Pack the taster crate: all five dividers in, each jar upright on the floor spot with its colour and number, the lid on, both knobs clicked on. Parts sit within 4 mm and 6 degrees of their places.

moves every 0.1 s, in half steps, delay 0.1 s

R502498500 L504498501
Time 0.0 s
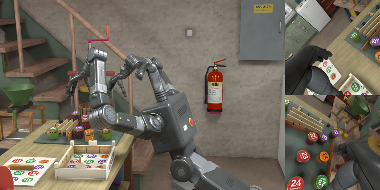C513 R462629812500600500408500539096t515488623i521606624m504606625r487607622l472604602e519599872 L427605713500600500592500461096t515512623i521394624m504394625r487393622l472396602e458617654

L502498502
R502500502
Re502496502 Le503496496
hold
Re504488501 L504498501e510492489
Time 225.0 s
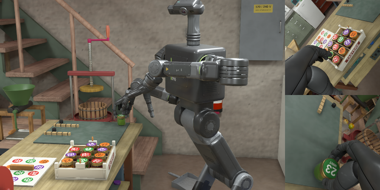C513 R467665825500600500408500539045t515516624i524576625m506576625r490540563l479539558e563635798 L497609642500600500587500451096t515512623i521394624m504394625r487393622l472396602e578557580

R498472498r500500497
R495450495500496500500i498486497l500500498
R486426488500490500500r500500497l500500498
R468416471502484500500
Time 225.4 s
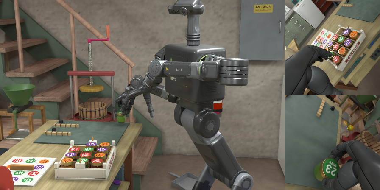C513 R467658824500600500407500538045t515516624i524575625m507576625r490540560l479540555e562634800 L497609642500600500587500451096t515512623i521394624m504394625r487393622l472396602e578557580

R446420443500480500500r500501497l500501498
R426436418500476500500
R418458402500474500500l500501498
R417476394500472500500
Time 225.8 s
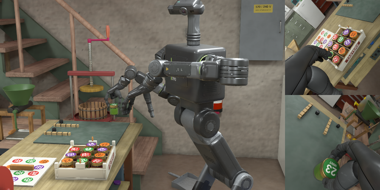C513 R455644811500600500403500523045t515516624i524576625m507576625r490541558l478541553e550632810 L497609642500600500587500451096t515512623i521394624m504394625r487393622l472396602e578557580

R420488388500472500500r500501499
R425494385500470500500
R429498382498470500500
R436498379498470500500r499501499l500501499
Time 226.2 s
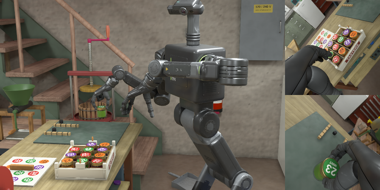C513 R440642789501600501400501503045t515516624i524576625m507576625r490542557l478541552e529632813 L497609642500600500587500451096t515512623i521394624m504394625r487393622l472396602e578557580

R443498376500470502500
R449498373500468502500
R456498370498468502500
R460498368498470500500
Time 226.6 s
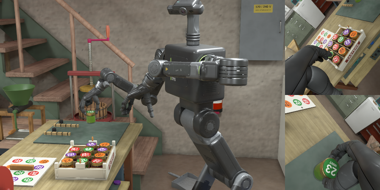C513 R428642763500600501402501481045t515516624i524576625m507576625r490542556l478542551e509631809 L497609642500600500587500451096t515512623i521394624m504394625r487393622l472396602e578557580

R468498365498470500500
R475498362498470502500
R481498361498472502500
R487498366498474502500
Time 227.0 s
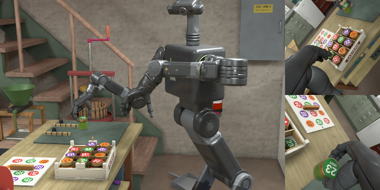C513 R422643736500600501408501461045t515516624i524576625m507576625r490542556l478542551e493631797 L497609642500600500587500451096t515512623i521394624m504394625r487393622l472396602e578557580

R492498369498474500500
R498502382498478500500
R501508401498482502500
R504516426498486502500
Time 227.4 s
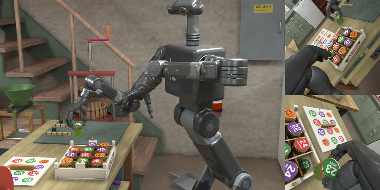C513 R420643711501600501415501447045t515516624i524576625m507576625r490542556l478542551e483632780 L497609641500600500587500451096t515512623i521394624m504394625r487393622l472396602e578557580

R505520456
R503518478498496500500
R503510494
hold
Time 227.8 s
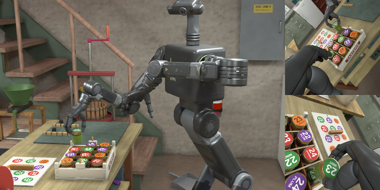C513 R421648702501600501418501442045t515516624i524576625m507576625r490542556l478542551e482632773 L497609641500600500587500451096t515512623i521394624m504394625r487393622l472396602e578557580

hold
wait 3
R501496504
R503496505
hold
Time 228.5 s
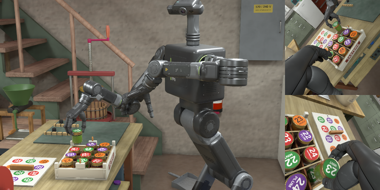C513 R421648702500600500418501442045t515516624i524576625m507576625r490542556l478542551e482633773 L497609641500600500587500451096t515512623i521394624m504394625r487393622l472396602e578557580

hold
hold
R500512502
R498528502
R498550500
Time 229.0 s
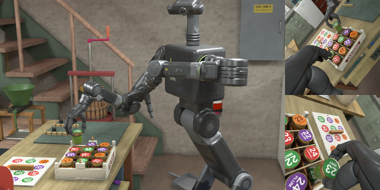C513 R421649702501600500418501442045t515516624i524576625m507576625r490542556l478542551e483633773 L497609641500600500587500451096t515512623i521394624m504394625r487393622l472396602e578557580

R500560500
R502560500
R502548502
R502532502
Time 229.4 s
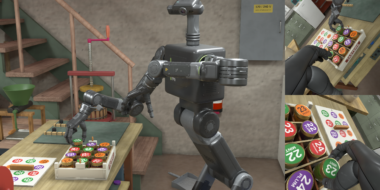C513 R420661702501600500419501442045t515516624i524576625m507576625r490542556l478542551e487636774 L497609641500600500587500451096t515512623i521394624m504394625r487393622l472396602e578557580

R502518502
R502506500
hold
R502500502
hold
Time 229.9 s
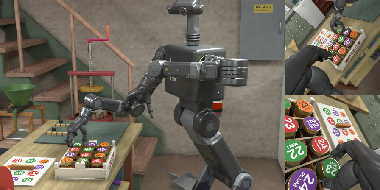C513 R421665702500600500419500442045t515516624i524576625m507576625r490542556l478542551e489637774 L497609641500600500587500451096t515512623i521394624m504394625r487393622l472396602e578557580

hold
Rt501514498i499493499m499493498
R500498502t500499500i500499500m500499500
Ri500501500m500501500
R500494502t500499500i500502500m501502500
R502482502t500499500i500503500m500503500
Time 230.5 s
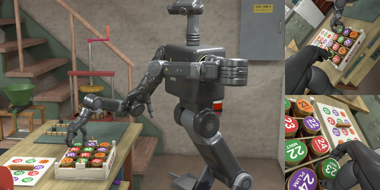C513 R420665702501600500418501442048t515514624i524577625m506577625r490542556l478542551e488637774 L497609641500600500587500451096t515512623i521394624m504394625r487393622l472396602e578557580

R500464500t500498500i500503500m500503500
R500442500t500493500i500508500m500508500r500500503l501498502
R500430500r500499504l500499503
R500436502r500498507l501498506
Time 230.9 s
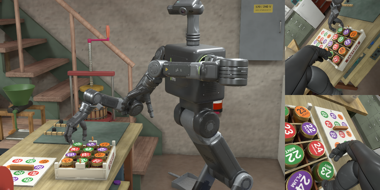C513 R420657702500600500418500442058t515510624i524583625m507583625r490542557l478541552e486635774 L497609642500600500587500451096t515512623i521394624m504394625r487393622l472396602e578557580

R500450502i500502500l500499503
R502472502r500500504l501498503
Rr500500502l501499503
Rr500500502
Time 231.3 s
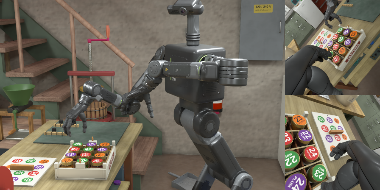C513 R420648702500600500418500442065t515506624i524586625m507586625r490541563l478539556e483633773 L497609641500600500587500451096t515512623i521394624m504394625r487393622l472396602e578557580

R500498500t500501500r500500502
Rr500500502l500500501
B502502501
Rl500500501 B506507502
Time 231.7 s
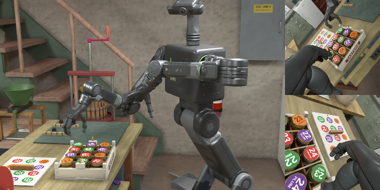C513 R420648702500600500418500442064t515507624i524586625m507586625r490541566l479539559e483633773 L497609641500600500587500451096t515512623i521394624m504394625r487393622l472396602e578557580

B512515504
B519523506
B525530508
B530536510
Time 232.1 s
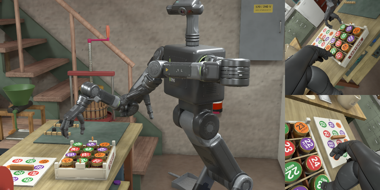C513 R418648692500600500419500441064t515507624i524586625m507586625r490541566l479539560e480633764 L496609632500600499588500452096t515512623i521394624m504394625r487393622l472396602e578557573

B535541512
B538546513
B540549514
B542551514
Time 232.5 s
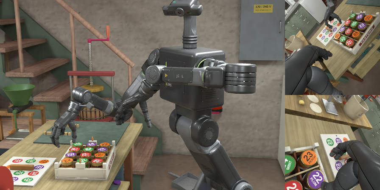C513 R413648662501600500422500438064t515507624i524586625m507586625r490541566l479539560e473633739 L492609606500600500590500455096t515512623i521394624m504394625r487393622l472396602e577557551

B543552515
B543552515
B541550514
B539547513
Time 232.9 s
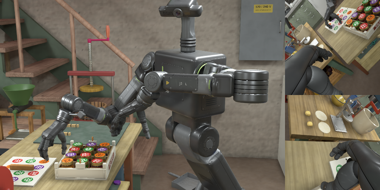C513 R409648626501600500424501434064t515507624i524586625m507586625r490541566l479539560e465633707 L491609574500600500591500460096t515512623i521394624m504394625r487393622l472396602e578557524

B535543512
B531538511
B527532509
B522525507
